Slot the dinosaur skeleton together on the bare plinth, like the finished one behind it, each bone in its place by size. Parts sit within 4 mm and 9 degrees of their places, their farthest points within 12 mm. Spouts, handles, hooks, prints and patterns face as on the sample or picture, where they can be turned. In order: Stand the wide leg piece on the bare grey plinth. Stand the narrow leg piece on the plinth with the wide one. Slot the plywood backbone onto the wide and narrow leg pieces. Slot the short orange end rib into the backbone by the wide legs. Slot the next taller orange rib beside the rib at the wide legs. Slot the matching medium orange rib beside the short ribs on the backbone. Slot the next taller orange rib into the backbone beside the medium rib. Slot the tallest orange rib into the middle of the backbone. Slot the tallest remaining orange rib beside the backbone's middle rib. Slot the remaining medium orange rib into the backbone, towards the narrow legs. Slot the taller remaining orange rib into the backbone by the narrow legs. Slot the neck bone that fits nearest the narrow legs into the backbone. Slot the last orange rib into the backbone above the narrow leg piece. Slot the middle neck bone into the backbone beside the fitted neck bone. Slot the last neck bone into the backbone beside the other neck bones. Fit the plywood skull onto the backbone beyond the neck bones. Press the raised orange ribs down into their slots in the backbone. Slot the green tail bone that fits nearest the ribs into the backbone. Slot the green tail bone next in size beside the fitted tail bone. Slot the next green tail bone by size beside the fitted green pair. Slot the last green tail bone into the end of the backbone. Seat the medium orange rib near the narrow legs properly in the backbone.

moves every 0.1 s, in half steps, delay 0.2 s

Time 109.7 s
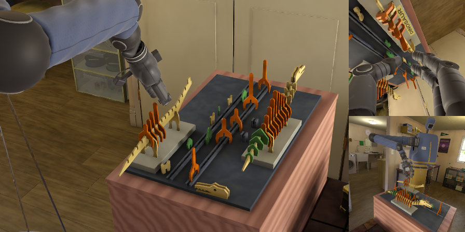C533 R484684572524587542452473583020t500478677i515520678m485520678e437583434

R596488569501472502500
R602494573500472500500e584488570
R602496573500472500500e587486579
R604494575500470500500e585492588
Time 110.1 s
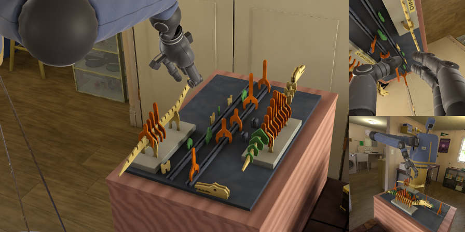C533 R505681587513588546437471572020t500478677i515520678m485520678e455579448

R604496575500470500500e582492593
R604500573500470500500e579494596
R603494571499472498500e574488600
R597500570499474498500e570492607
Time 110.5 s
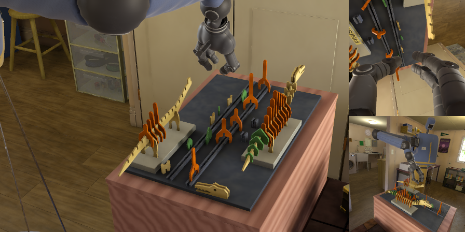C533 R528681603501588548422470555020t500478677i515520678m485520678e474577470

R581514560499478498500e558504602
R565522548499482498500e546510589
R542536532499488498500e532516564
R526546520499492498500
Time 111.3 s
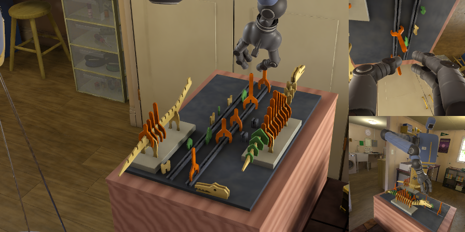C533 R551693619490588547412470537020t500478677i515520678m485520678e490579499

hold
R499502502
R499510502
R497520503
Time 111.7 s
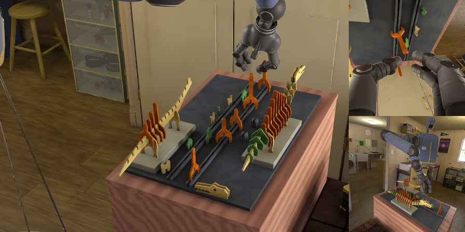C533 R551693619491588547412471537020t500478677i515520678m485520678e490580499

R497528503
R499540502
R498550501
R496554501
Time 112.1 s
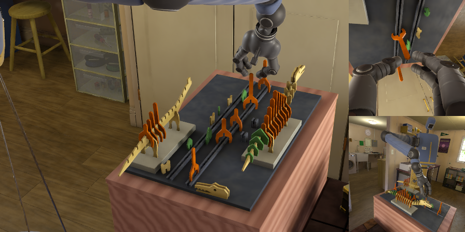C533 R551700619490588547412471537020t500478677i515520678m485520678e491584500

R496552501
R496544501e504526513
R496534501e504518513
R498520501
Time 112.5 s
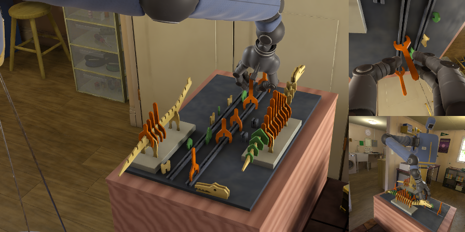C533 R551712619490588547412470537020t500478677i515520678m485520678e491590502

R498510501
hold
R496498501
hold
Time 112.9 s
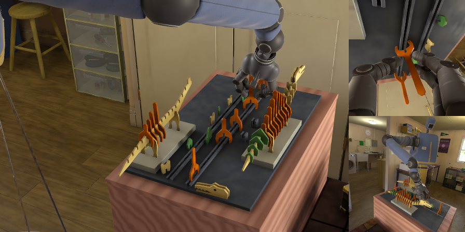C533 R551716619491588547412471537020t500478677i515520678m485520678e491592503

hold
R499498502500498500500
Rt500504500i500495500m500496500
Rt500505500i500494500m500495500
R496496501t500505500i500494500m500495500
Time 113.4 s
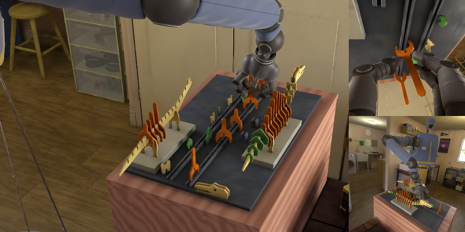C533 R551716619490588547412470536018t500479677i515519678m485520678e492592504

Rt500505500i500494500m500495500
Rt500505500i500494500m500495500
Rt500505500i500499499m500495500
Rt500506500m500495500
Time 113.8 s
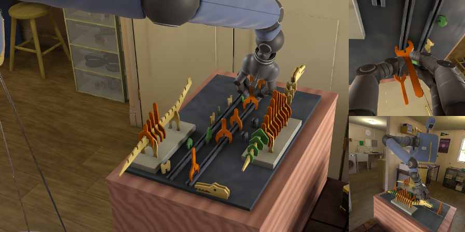C533 R551716619490588547412471536007t500484677i515514679m485513678e492592503

Rt500506500m500495500
Rt500502499i500495499m500499500
Rt500504497i500492497m500498498
Rt500507495i500489496m500496497
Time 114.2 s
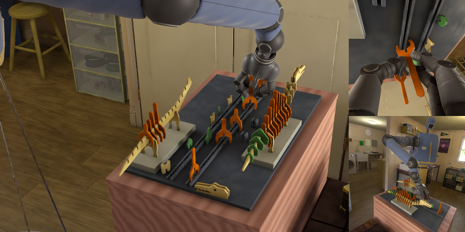C533 R551716619490588547411471536002t500488678i515517679m485508678e492592503

Rt500509496i500489496
hold
Rt500507498
hold
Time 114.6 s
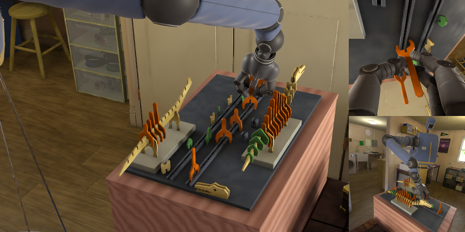C533 R551716619490588547411471536000t500489676i515515679m485505676e492592503

hold
R496492501
R496482501
R491464498502502499500t500505497
R483446492502504499500t500502498i500492497m500502501
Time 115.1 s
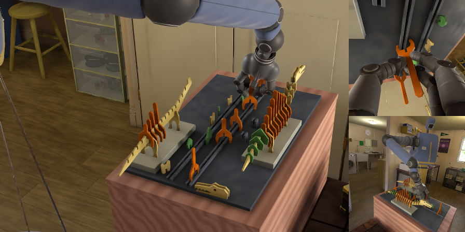C533 R551715619490588547412471536000t500489676i515515679m485505676e491591503

R465428481500506500500t500501499i500493497m500503501
R450418468500510500500t500502499i500494498
R427416454502516499500t500504499m500501501e454466403
R412424444502520499500t500505498i500494498e441472392
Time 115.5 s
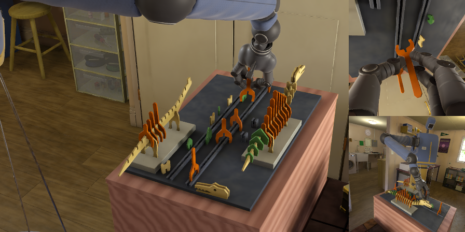C533 R546703616493587548413471540000t500488676i515514678m485507676e486585491

R401438436502522499500t500506498i500493497m500498499
R397456436501522498500i500492497
R397476436501522498500t500507498i500491497m500497499e421500397
R395488436502522499500t500507497i500490496e417506405
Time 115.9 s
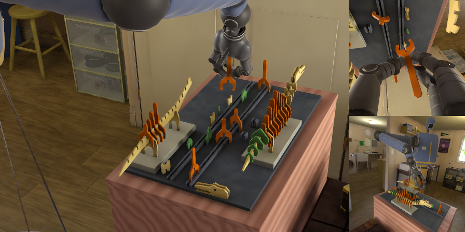C533 R527688603502587549420472553000t500488676i515515679m485507676e471581466

R395494436502522499500t500506498i500491497m500499500e412514408
R394498434502522499500t500506497i500490496e407516412
R399500437502522499500t500507497e407512420
R405506442501520498500e410508430
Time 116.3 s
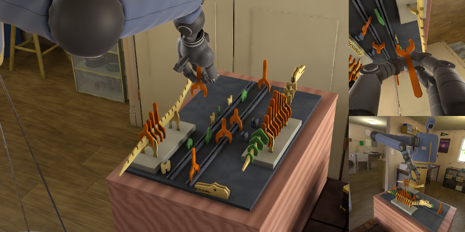C533 R504685587513586549430473566000t500489676i515515679m485505676e452583445

R420518452499516498500t500505498i500491497e424514443
R440528465500512500500t500503499i500493498m500502501e441518460
R460542476500508500500t500502499m500503501
R475546486500506500500
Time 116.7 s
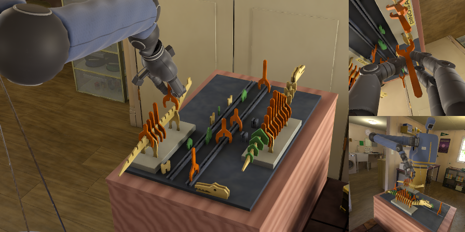C533 R486688575522585547439474575000t500489676i515515679m485505676e436585434

R488534495
R496518499i500494498
R496506501
hold
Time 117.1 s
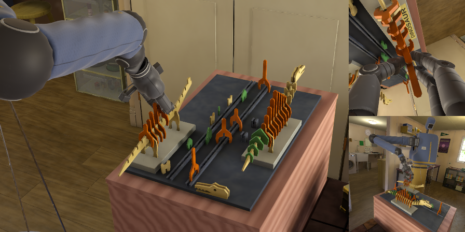C533 R482697572523585547443473577001t500488677i515514679m485507677e434588432

hold
hold
R499500502499500498500
R495504505499502496500
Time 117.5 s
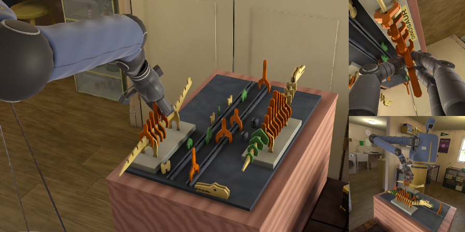C533 R482697572523585547442473577001t500488676i515514679m485508677e434588432

R493506506499502496500
R495508504
R496508501
R498506501
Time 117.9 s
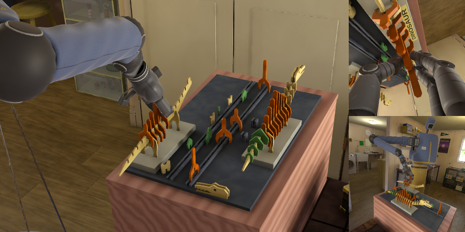C533 R481699573526585546443475578001t500488676i515514679m485508677e435589433

R498508501t500504499m500499500
R499510502t500505498i500492497
R499510502m500498499
R498512501t500506497i500491496m500498499
